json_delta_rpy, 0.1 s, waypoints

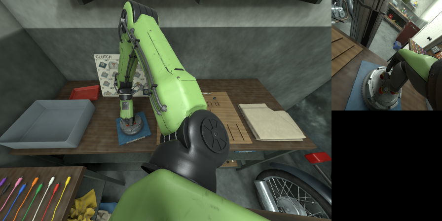R 390 -305 95, -1 2 -100, -44 90 2, 0, tips 18 35 106, 19 56 108, 7 44 66, -10 41 58. Base. Head -66 52. Camera 81 -68 634, 25 -56 -79, -91 -41 0

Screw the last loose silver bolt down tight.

{"arm": {"position": {"x": 0.5, "y": -1.4, "z": -0.1}, "rotation": {"roll": -1.3, "pitch": -0.7, "yaw": -14.9}, "thumb": {"thumb_x": 0.1, "thumb_y": 6.9, "thumb_z": -3.4}, "index": {"index_x": 1.5, "index_y": -7.8, "index_z": -4.3}, "middle": {"middle_x": 0.0, "middle_y": 1.0, "middle_z": -3.7}, "ring": {"ring_x": 0.0, "ring_y": 1.4, "ring_z": -1.9}}, "head": {"pan": 0.4, "tilt": 0.0}}
